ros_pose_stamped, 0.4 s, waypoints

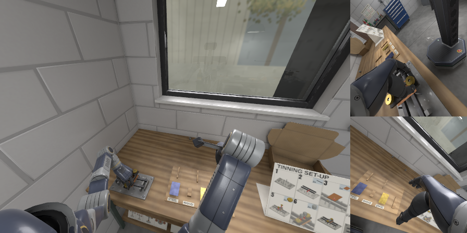R 466 -38 398, 0 0 -100, 100 0 0, 96, tips 15 -12 123, 21 106 124, 4 106 125, -13 107 122, -28 104 102. L 414 445 72, 0 -1 -100, 10 100 -1, 23, tips 16 -28 124, 24 -66 125, 6 -65 125, -10 -43 56, -22 -42 51. Base. Camera 119 32 803, 82 27 -51, 31 -95 0
right_pose: {position: {x: 0.4659, y: -0.0382, z: 0.3985}, orientation: {x: 0.707, y: 0.707, z: -0.002, w: 0.000}}
right_gripper: {position: 0.0960}
right_thumb: {thumb_x: 0.0149, thumb_y: -0.0120, thumb_z: 0.1231}
right_index: {index_x: 0.0211, index_y: 0.1056, index_z: 0.1242}
right_middle: {middle_x: 0.0039, middle_y: 0.1063, middle_z: 0.1253}
right_ring: {ring_x: -0.0125, ring_y: 0.1067, ring_z: 0.1216}
right_little: {little_x: -0.0281, little_y: 0.1044, little_z: 0.1022}
left_pose: {position: {x: 0.4141, y: 0.4453, z: 0.0715}, orientation: {x: 0.049, y: 0.999, z: -0.005, w: 0.002}}
left_gripper: {position: 0.0227}
left_thumb: {thumb_x: 0.0157, thumb_y: -0.0278, thumb_z: 0.1240}
left_index: {index_x: 0.0240, index_y: -0.0658, index_z: 0.1250}
left_middle: {middle_x: 0.0058, middle_y: -0.0653, middle_z: 0.1247}
left_ring: {ring_x: -0.0101, ring_y: -0.0426, ring_z: 0.0560}
left_little: {little_x: -0.0220, little_y: -0.0420, little_z: 0.0508}
base: {forward: 0.0000, left: 0.0000, turn_left: 0.000}

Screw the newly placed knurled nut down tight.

right_pose: {position: {x: 0.4659, y: -0.0383, z: 0.3985}, orientation: {x: 0.707, y: 0.707, z: -0.001, w: 0.000}}
left_pose: {position: {x: 0.4143, y: 0.4447, z: 0.0724}, orientation: {x: 0.096, y: 0.995, z: -0.006, w: 0.000}}
left_gripper: {position: 0.0064}
left_thumb: {thumb_x: 0.0147, thumb_y: -0.0569, thumb_z: 0.1130}
left_index: {index_x: 0.0220, index_y: -0.0517, index_z: 0.1210}
left_middle: {middle_x: 0.0057, middle_y: -0.0533, middle_z: 0.1197}
left_ring: {ring_x: -0.0101, ring_y: -0.0435, ring_z: 0.0561}
left_little: {little_x: -0.0210, little_y: -0.0410, little_z: 0.0518}
base: {forward: 0.0000, left: -0.0001, turn_left: 0.000}
